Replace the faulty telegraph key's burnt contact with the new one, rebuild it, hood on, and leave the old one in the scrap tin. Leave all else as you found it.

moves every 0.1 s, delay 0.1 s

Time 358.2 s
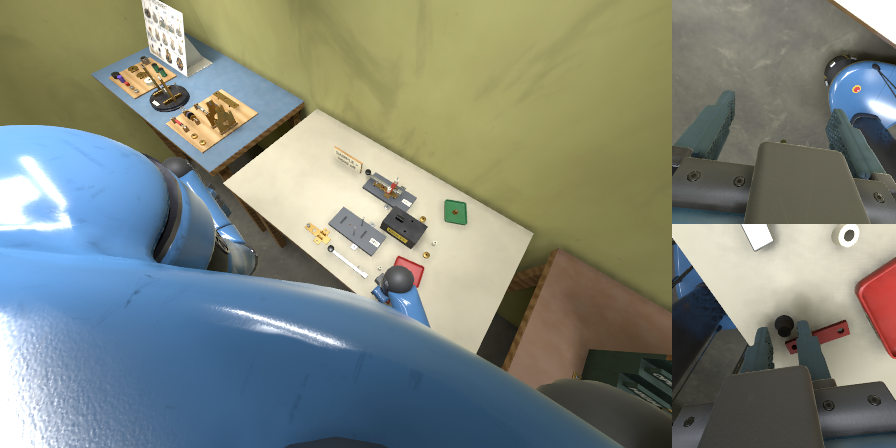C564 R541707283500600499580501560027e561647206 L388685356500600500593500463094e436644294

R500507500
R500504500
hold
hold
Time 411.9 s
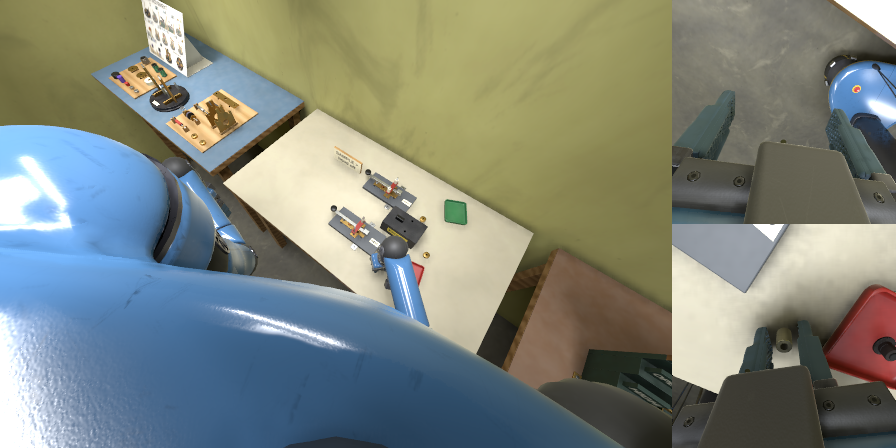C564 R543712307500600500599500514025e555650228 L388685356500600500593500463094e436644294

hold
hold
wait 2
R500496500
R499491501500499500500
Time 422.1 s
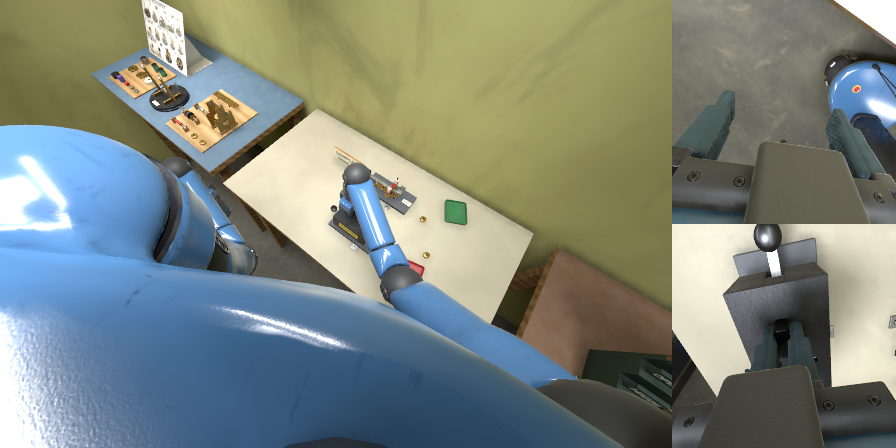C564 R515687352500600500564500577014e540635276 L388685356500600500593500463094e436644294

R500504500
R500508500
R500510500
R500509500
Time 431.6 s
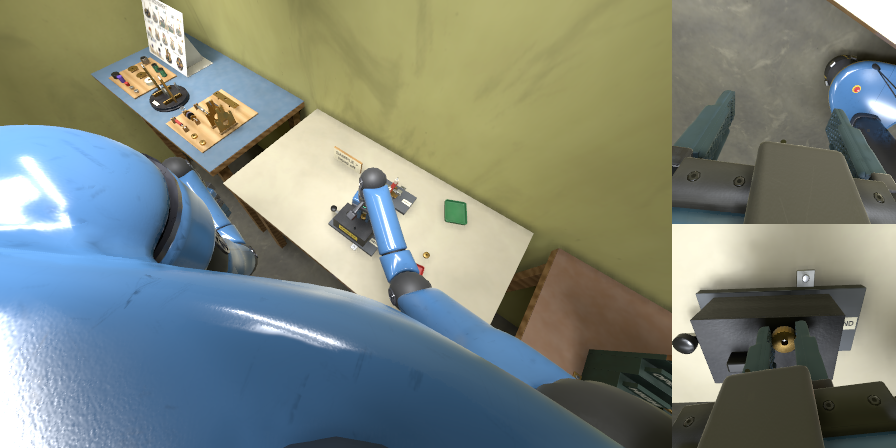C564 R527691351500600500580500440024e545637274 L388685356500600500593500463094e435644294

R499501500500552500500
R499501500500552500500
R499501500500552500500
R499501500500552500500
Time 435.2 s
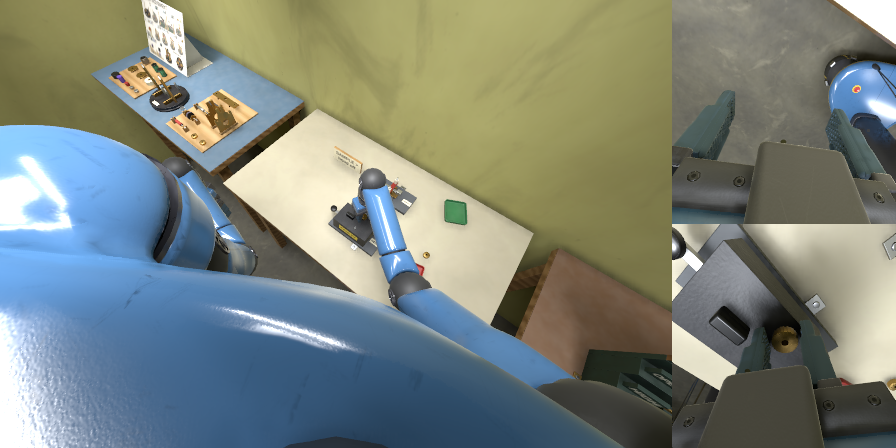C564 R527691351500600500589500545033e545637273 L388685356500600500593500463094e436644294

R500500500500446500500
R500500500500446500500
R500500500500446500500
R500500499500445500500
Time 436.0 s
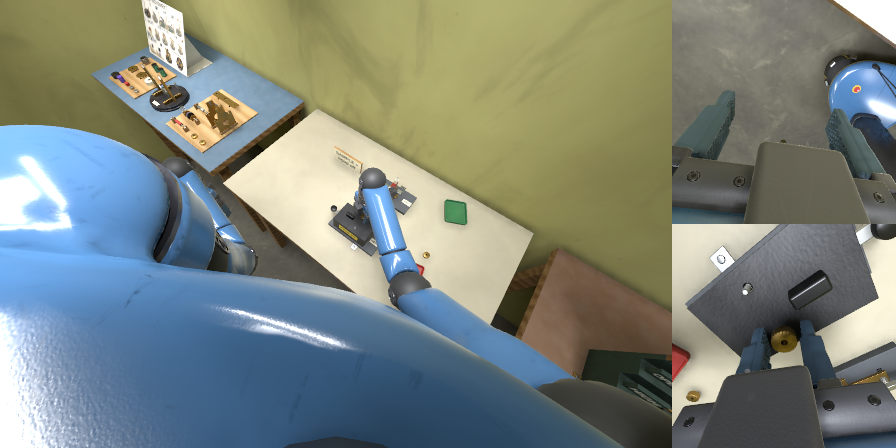C564 R527691351500600500446500584033e545637274 L388685356500600500593500463094e436644294

R500500500500446500500
R500499500500446500500
R500499500500450500500
R500500499500469500500
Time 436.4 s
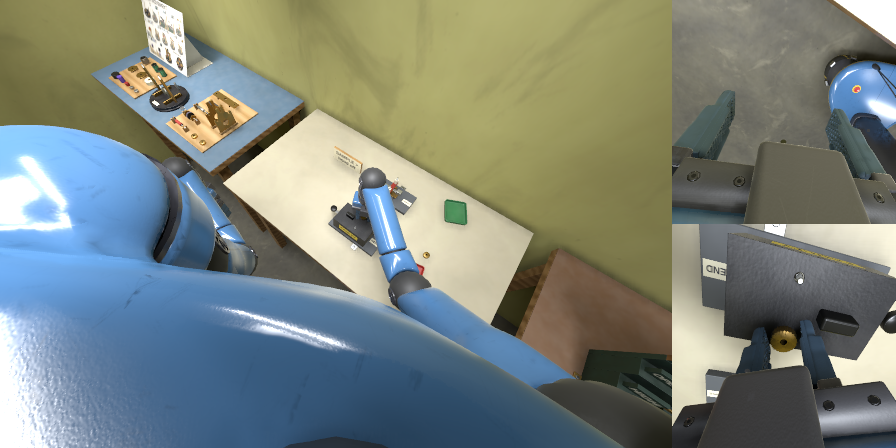C564 R527691351500600500402500518033e545637274 L388685356500600500593500463094e436644294

hold
R500500500
R500499500500500500467
hold
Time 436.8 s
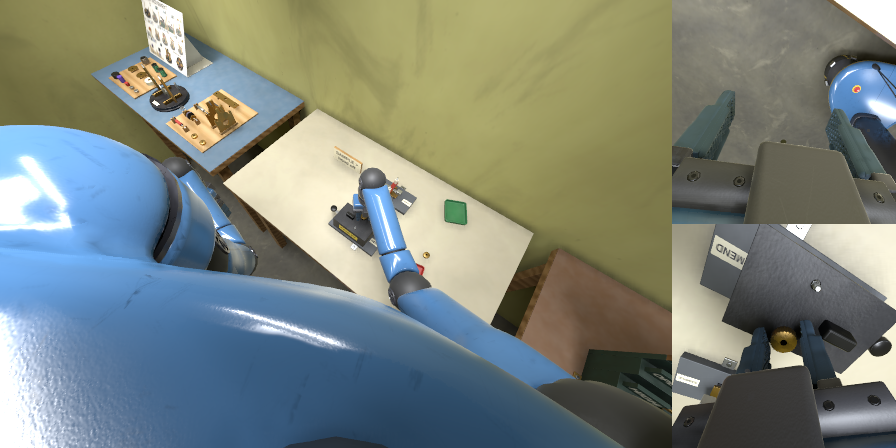C564 R527691351500600500400500500033e545637274 L388685356500600500593500463094e436644294

R500500500
hold
hold
hold
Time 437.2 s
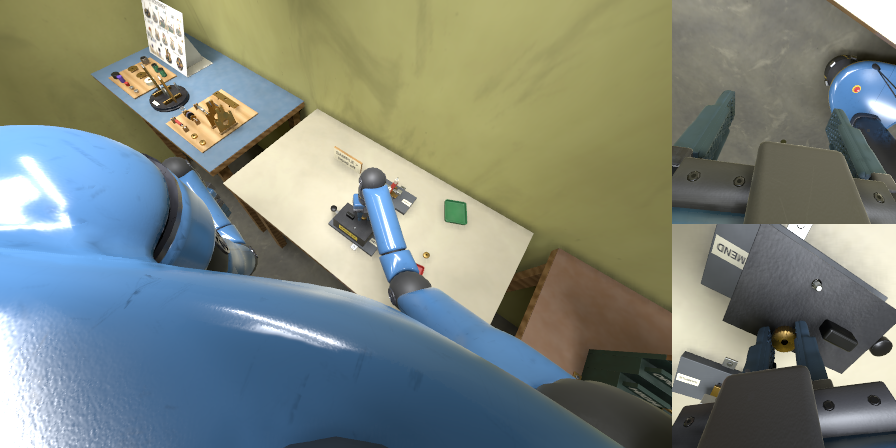C564 R527691351500600500400500500024e545637274 L388685356500600500593500463094e435644294

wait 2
R500500500501523501500
R500500500501546500500
R500500500500554500500
R499500500500554500500
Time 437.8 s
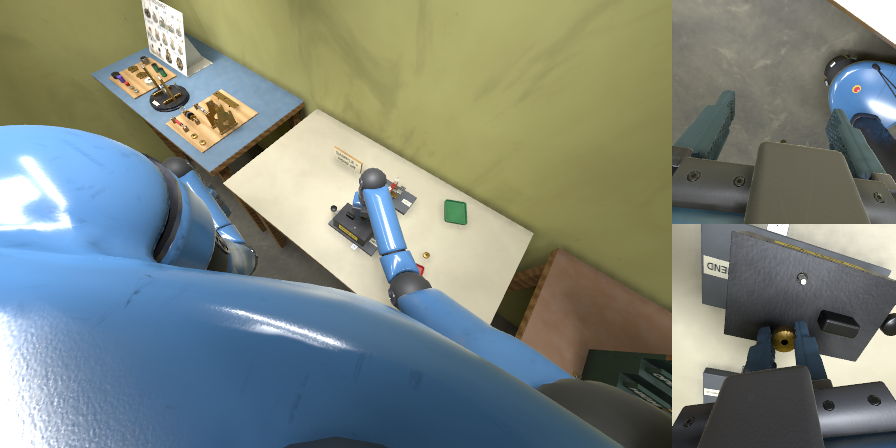C564 R527691351500600500406500534023e545637273 L388685356500600500593500463094e435644294

R499500500500554500500
R499500500500554501500
R499500500500554501500
R500500500500554500500
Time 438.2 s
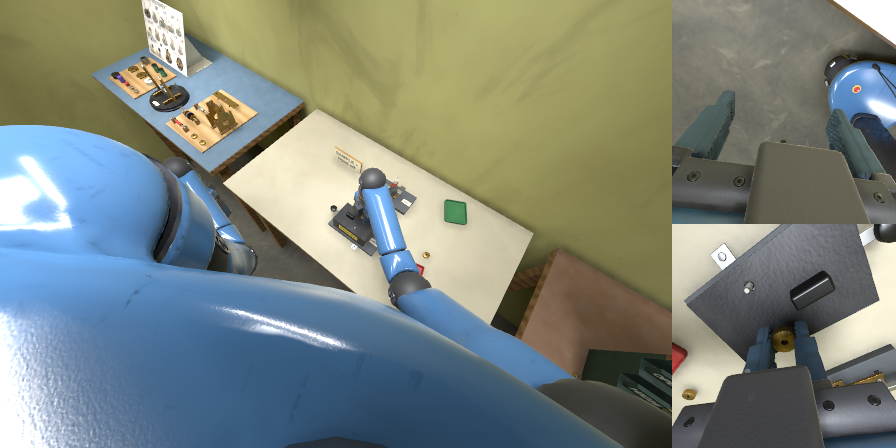C564 R527691351500600500462500592023e545637273 L387685356500600500593500463094e435644294

R500500500500554500500
R499500500500554500500
R499500500500555500500
R499500500500555500500
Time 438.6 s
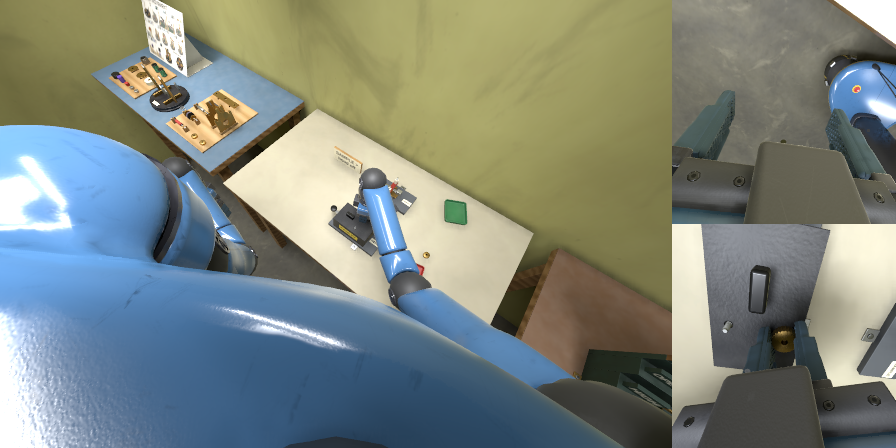C564 R527691351500600500543500590023e545637273 L388685356500600500593500463094e435644294

R500500500500554500500
R500500500500554500500
R500500500500554500500
R500500500500554500500
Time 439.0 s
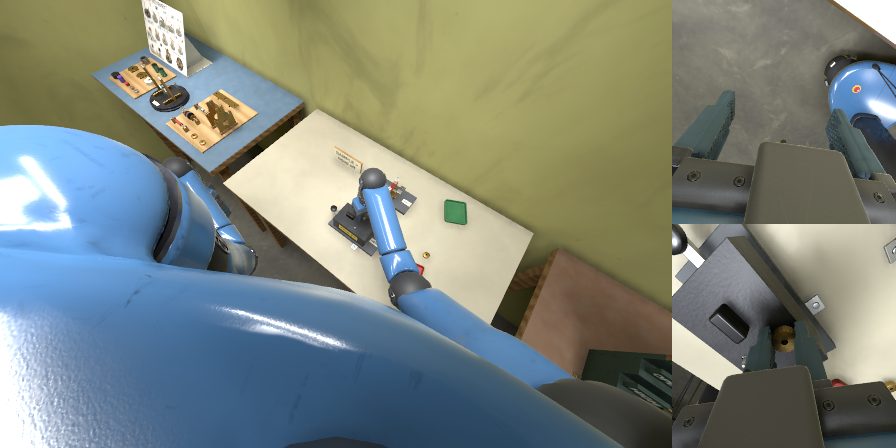C564 R527691351500600500596500529023e545637274 L388685356500600500593500463094e435644294

R500500500500554500500
R500500500500554500500
R500500500500554500500
R500500500500554500500
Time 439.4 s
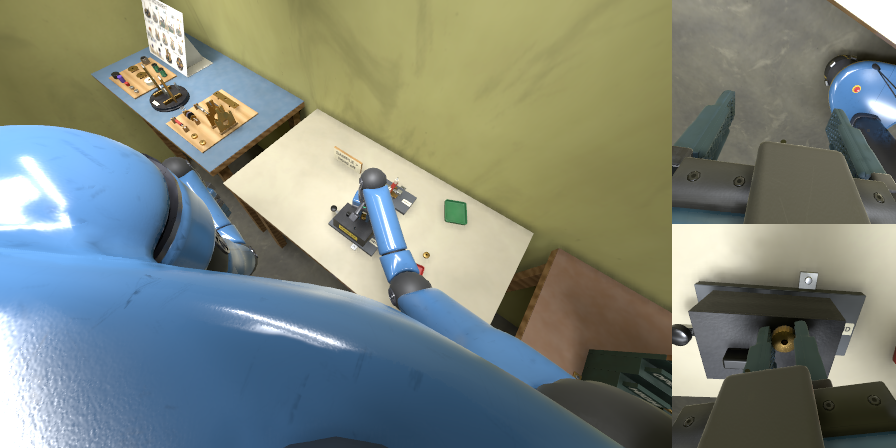C564 R527691351500600500586500448023e545637274 L388685356500600500593500463094e435644294

R500500500500554500500
R500500500500554500500
R500500500500554500500
R500500500500555500500
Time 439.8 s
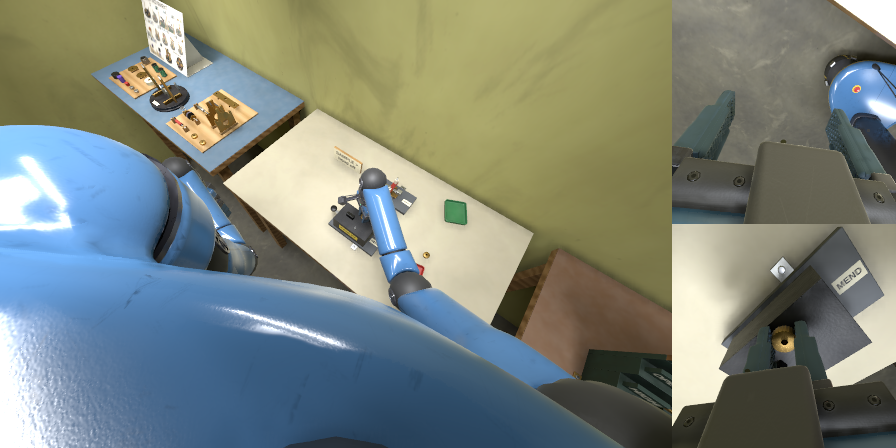C564 R527691351500600500519500402023e545637273 L388685356500600500593500463094e436644294

R500500500500555500500
R500500500500554500500
R500500500500554500500
R500500500500550500510
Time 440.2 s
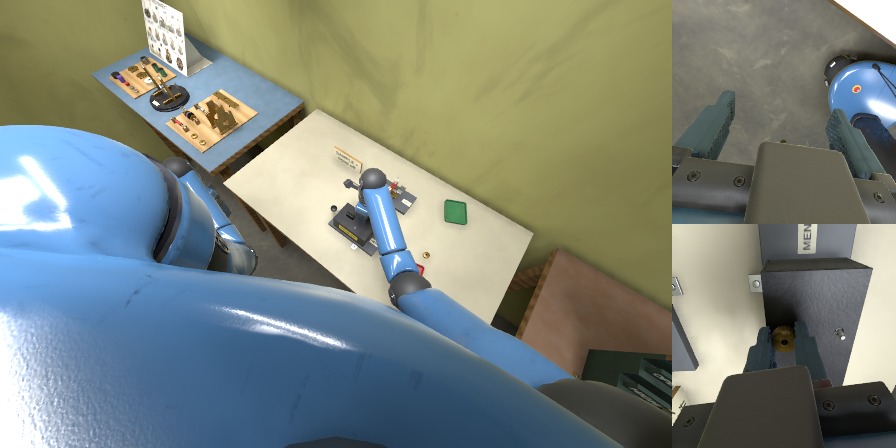C564 R527691351500600500440500420023e545637273 L388685356500600500593500463094e436644294

R500500500500531500500
hold
hold
R500500500500500500500
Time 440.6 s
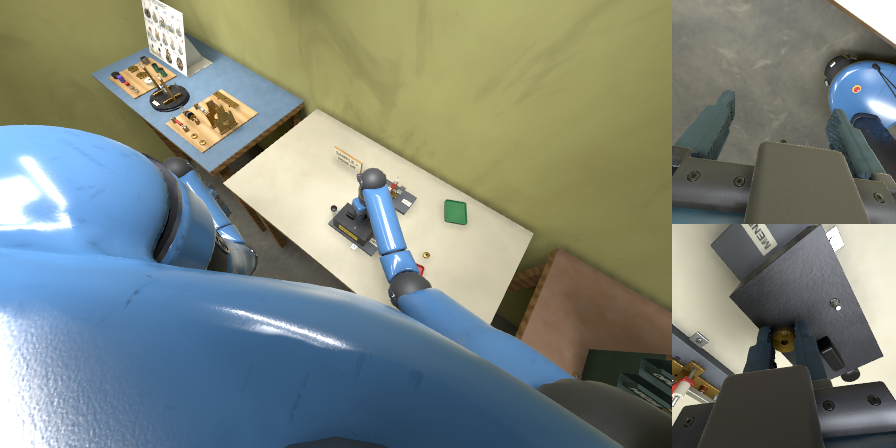C564 R527691351500600500410500457023e545637273 L388685356500600500593500463094e436644294

hold
hold
hold
R500500500500477500500
R500500500500454500500
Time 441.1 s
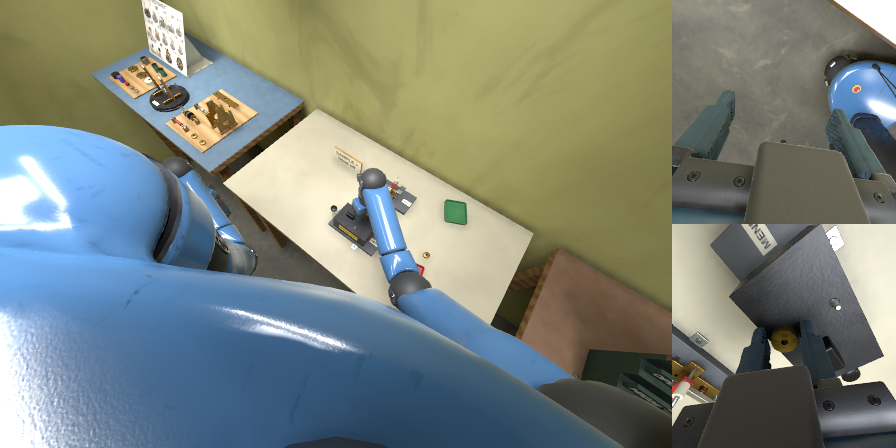C564 R527691351500600500410500457033e545637273 L388685356500600500593500463094e436644294

R500499499500446500500
R500499499500446500500
R500500500500446500500
R500500500500446500500
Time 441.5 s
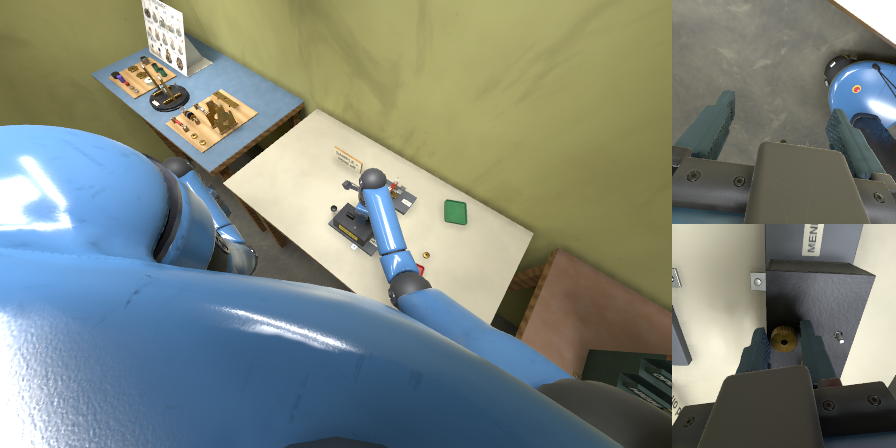C564 R527691351500600500464500407033e545637273 L388685356500600500593500463094e436644294

R500500500500446500500
R500500500500446500500
R500500500500446500500
R500499500500446500500
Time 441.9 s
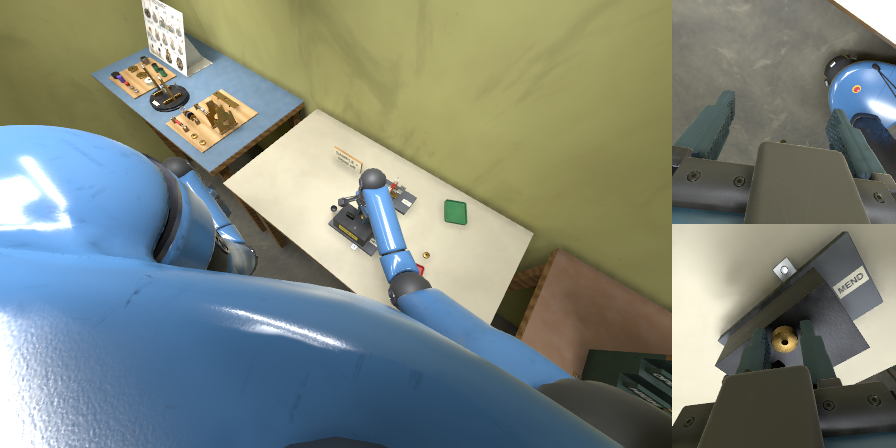C564 R527691351500600500545500411033e545637273 L388685356500600500593500463094e436644294

R500499500500446500500
R500500500500446500500
R500500499500446500500
R500500499500446500500
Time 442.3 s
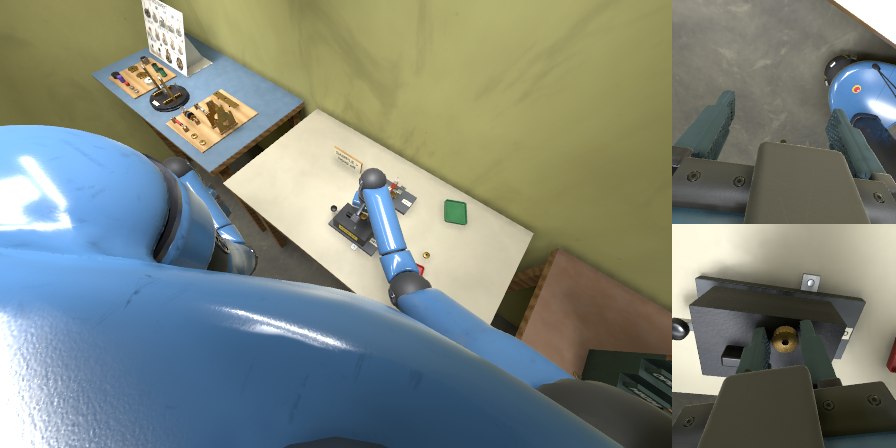C564 R527691351500600500597500474033e545637273 L388685356500600500593500463094e436644294

R500500500500446500500
R500499500500446499500
R500499500500446499500
R500500500500446500500
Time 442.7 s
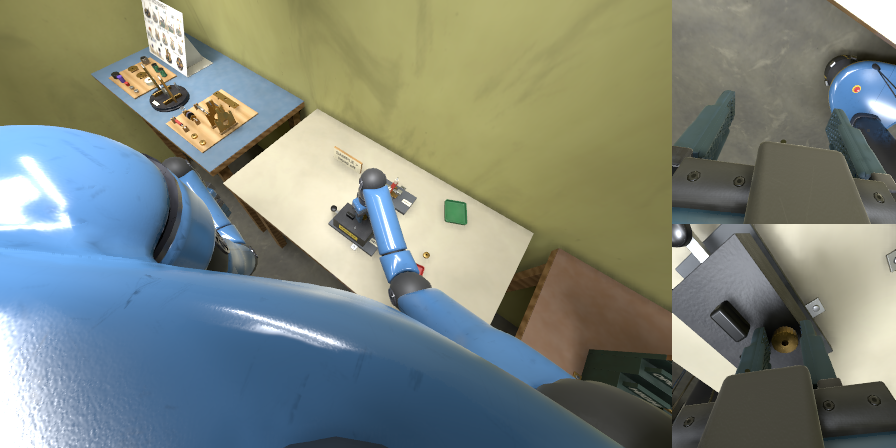C564 R527691351500600500584500554033e545637273 L388685356500600500593500463094e435644294

R500500500500446500500
R500500499500446500500
R500500499500446500500
R500500500500446500500
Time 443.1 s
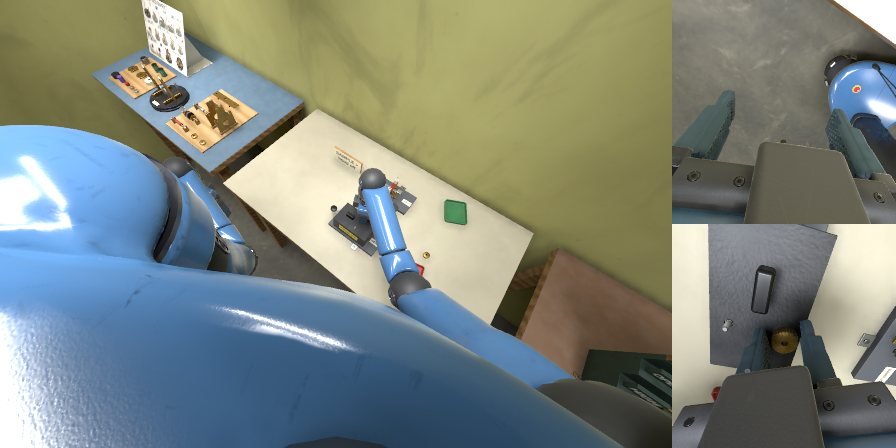C564 R527691351500600500517500599033e545637273 L388685356500600500593500463094e436644294

R500499500500445500500
R500499500500446500500
R500500500500446500500
R500500500500446500500
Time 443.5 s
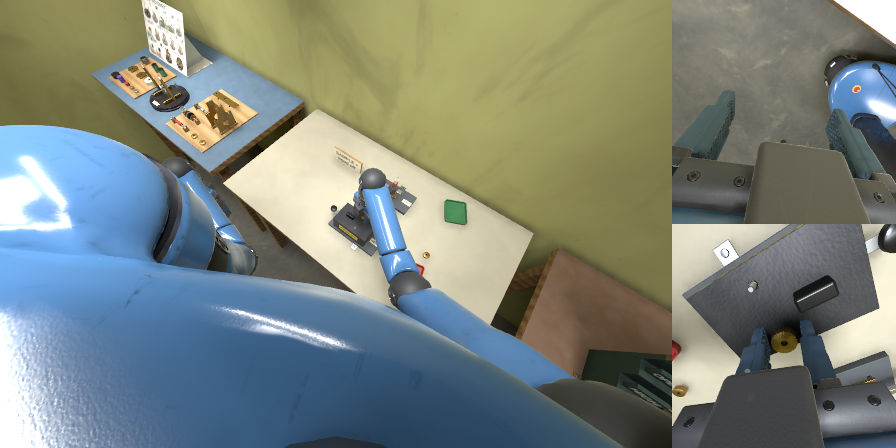C564 R527691351500600500438500579033e545637273 L388685356500600500593500463094e436644294

R500499500500446500500
R500500500500449500500
R500500500500469500500
R501500500500490500500
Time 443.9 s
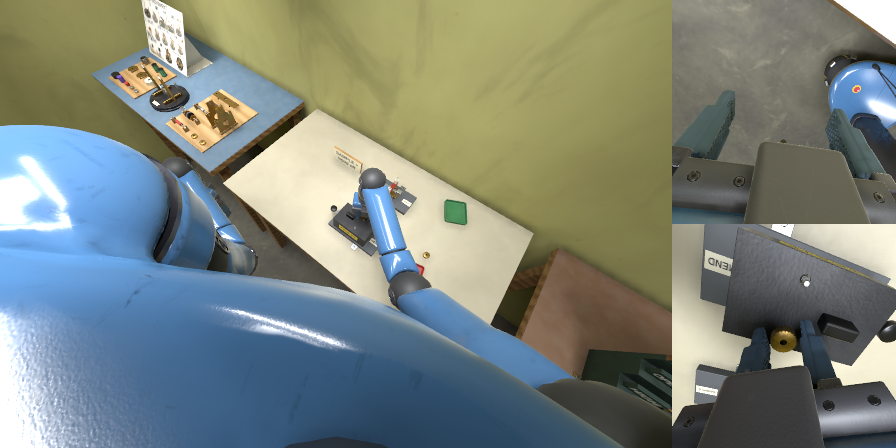C564 R527691351500600500400500509033e545637274 L388685356500600500593500463094e436644294

hold
R500500499500500500467
hold
hold
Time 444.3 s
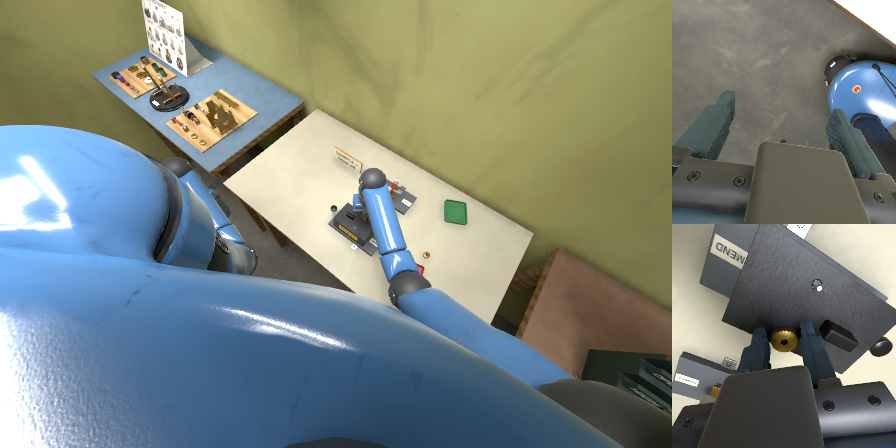C564 R527691351500600500400500499033e545637273 L388685356500600500593500463094e436644294

R500499500
hold
hold
hold
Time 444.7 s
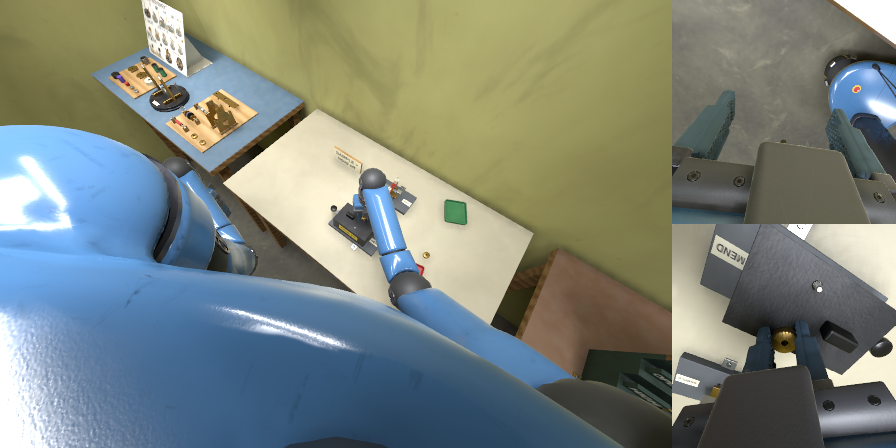C564 R527691351500600500400500499024e545637273 L388685356500600500593500463094e435644294

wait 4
R499499500
hold
hold
R499499500500523500500
R499499500500547500500
R499499500501554500500
R499499500501554500500
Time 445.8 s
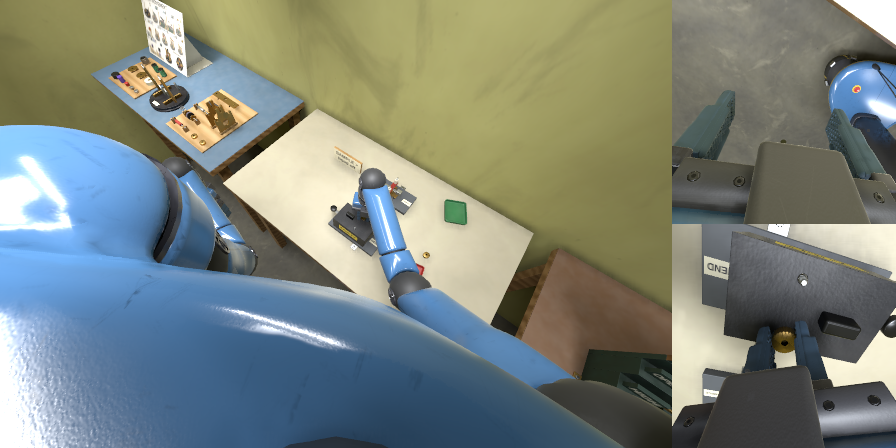C564 R527691351500600500406500534024e545637273 L387685356500600500593500463094e435644294

R499499500500555500500
R499499500500555500500
R499499500500554500500
R499499500500554500500
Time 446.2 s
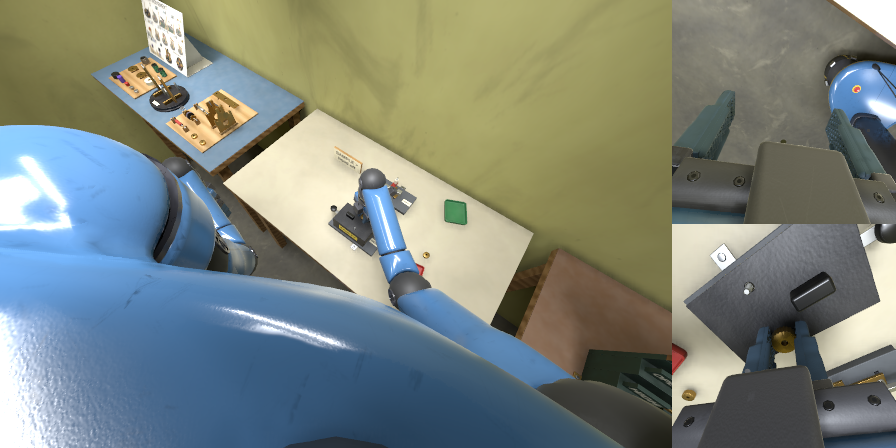C564 R527691351500600500462500592024e545637273 L387685356500600500593500463094e435644294

R499499500500555500500
R499499500500554500500
R499499500500554500500
R499499500500554500500
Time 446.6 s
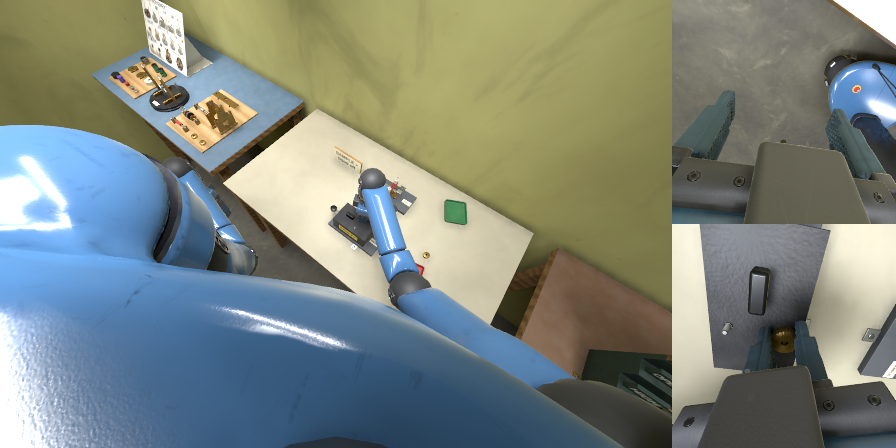C564 R527691351500600500543500590024e545637274 L387685356500600500593500463094e435644294

R499499500501555500500
R499499500501555500500
R499499500500554500500
R499499500500554500500
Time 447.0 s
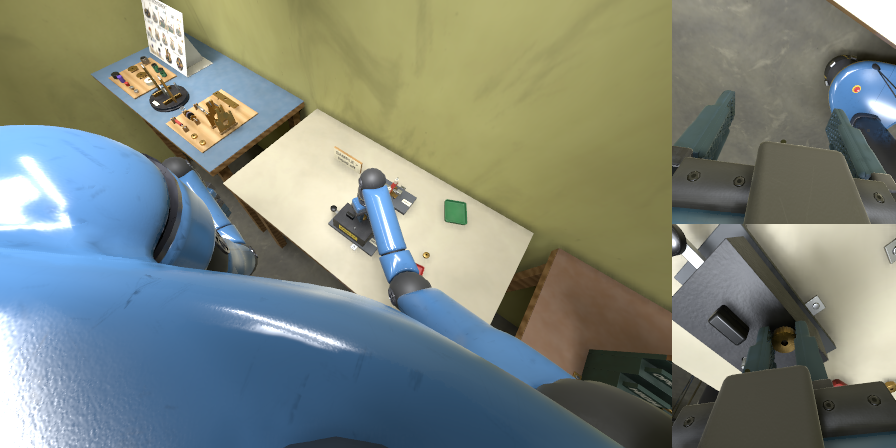C564 R527691351500600500596500528024e545637273 L387685356500600500593500463094e435644294

R499499500500554500500
R499499500501554500500
R499499500501554500500
R499499500500554500500
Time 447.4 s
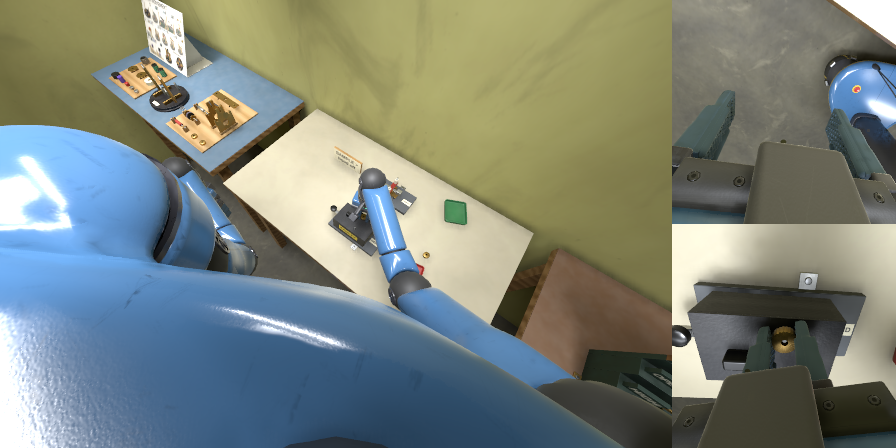C564 R527691351500600500586500448024e545637273 L387685356500600500593500463094e435644294

R499499500500555500500
R499499500500555500500
R499499500500554500500
R499499500500554500500
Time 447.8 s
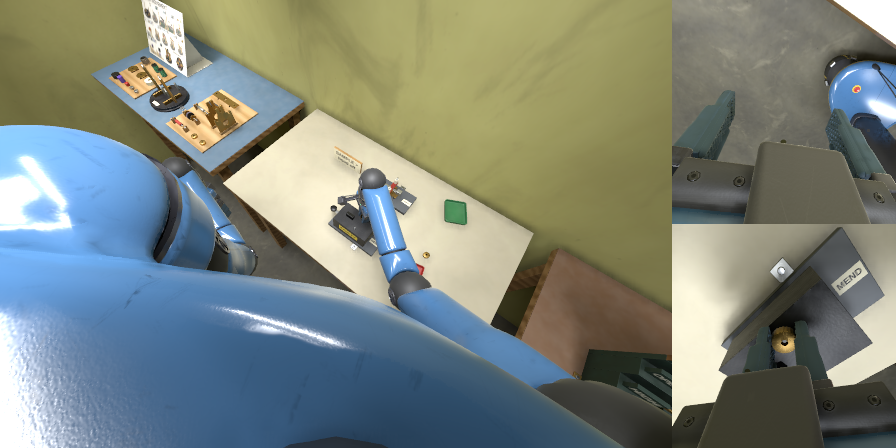C564 R527691351500600500519500402024e545637274 L387685356500600500593500463094e435644294

R499499500500554500500
R499499500500554500500
R499499500500555500500
R499499500501551500510
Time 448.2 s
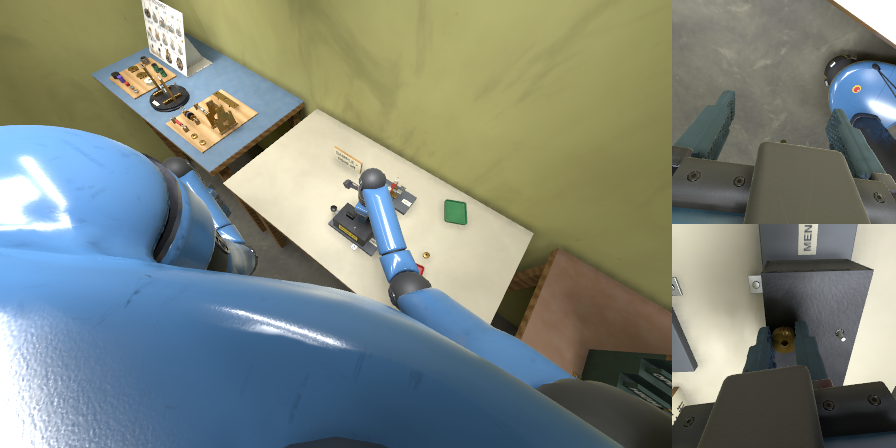C564 R527691351500600500440500420024e545637274 L387685356500600500593500463094e435644294

R499499500501531500500
R499499500500510500500
hold
R499500500500500500500
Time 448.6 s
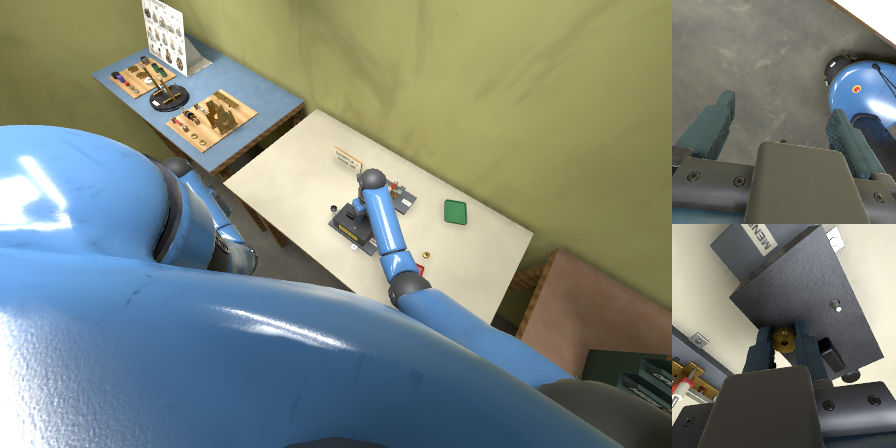C564 R527691351500600500410500457030e545637273 L387685356500600500593500463094e435644294

R500500500
hold
hold
hold
hold
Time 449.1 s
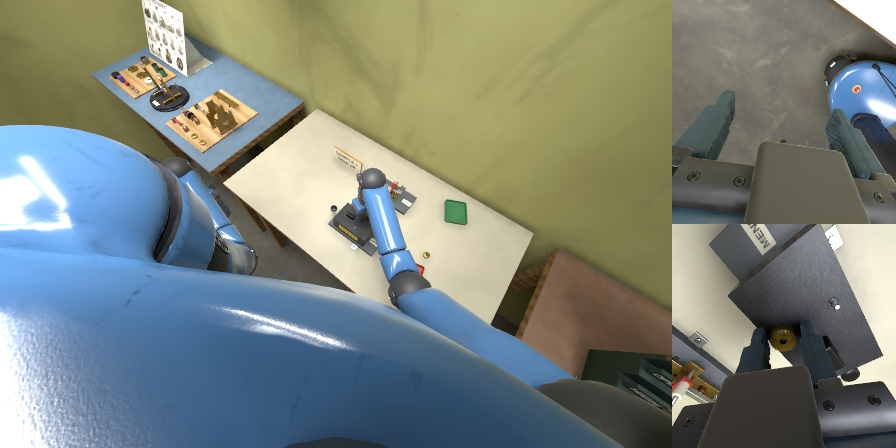C564 R527691351500600500410500457034e545637274 L388685356500600500593500463094e435644294

R500500499
hold
R501500499
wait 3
R500500500500477500500
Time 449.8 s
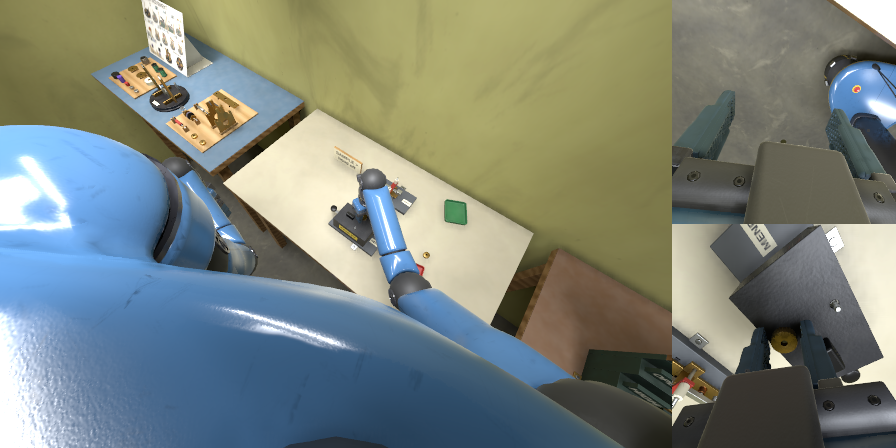C564 R527691351500600500410500457034e545637273 L388685356500600500593500463094e435644294

R500500500500454500500
R500500500500447500500
R500499500500446500500
R500499500500446500500
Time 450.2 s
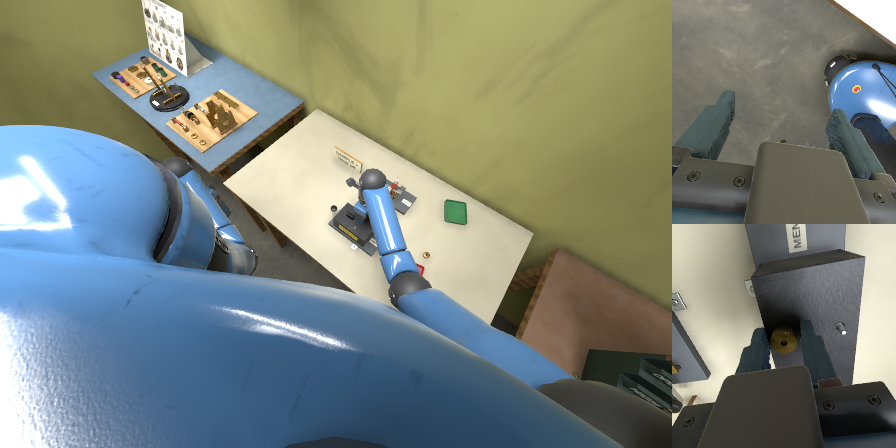C564 R527692351500600500446500416034e545637273 L388685356500600500593500463094e436644294

R500500500500446500500
R500500500500446500500
R500500500500446500500
R500500500500446500500
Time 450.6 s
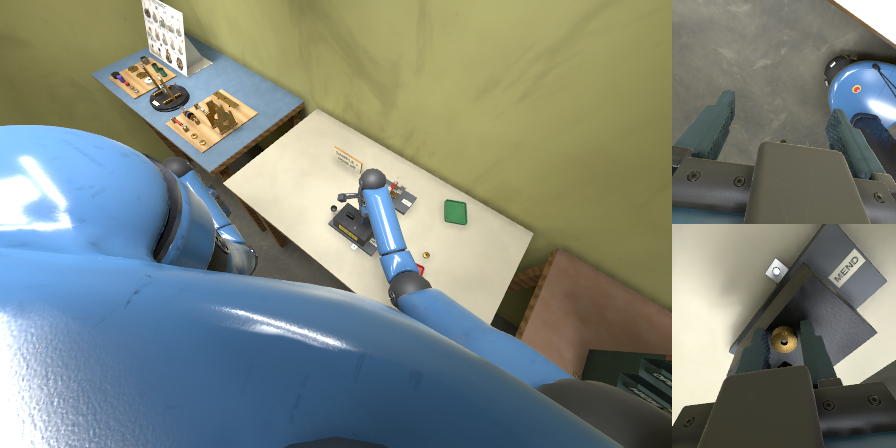C564 R527691351500600500526500403034e545637273 L388685356500600500593500463094e436644294

R500500499500446500500
R500499499500446500500
R500499500500446500500
R500500500500445500500
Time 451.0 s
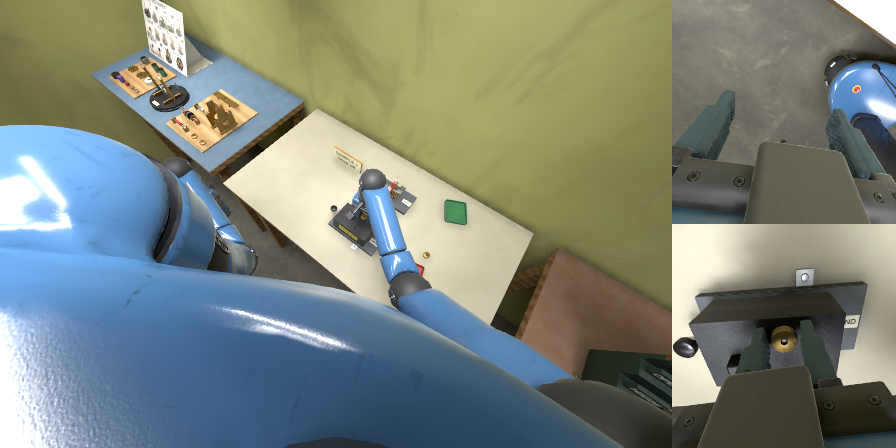C564 R527691351500600500589500454034e545638273 L388685356500600500593500463094e436644294

R500500500500446500500
R500500500500446500500
R500499500500446500500
R500499500500446499500
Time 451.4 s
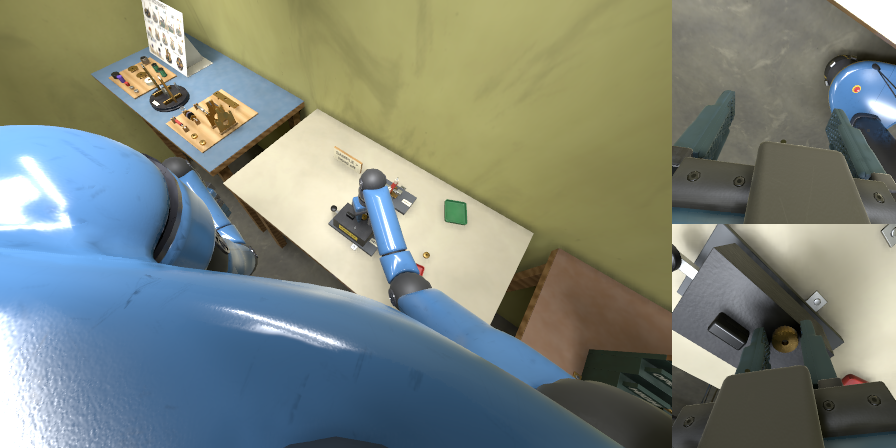C564 R527692351500600500593500535034e545637273 L388685356500600500593500463094e436644294

R500500500500446499500
R500500499500446500500
R500500500500446500500
R500500500500446500500
